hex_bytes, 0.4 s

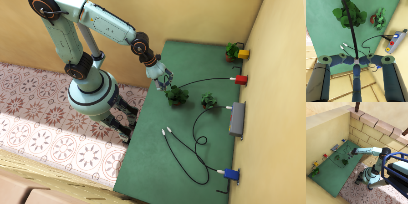R -52 753 494, 31 91 -27, 72 -41 -56, 13, tips 0 -16 132, 12 7 132, -12 6 131. Base. Camera 1043, -13 87 48, 99 15 0

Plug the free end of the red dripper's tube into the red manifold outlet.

82EB8E9746A68D1324FFF8008107F97ED7EE7F18107F9803800800800
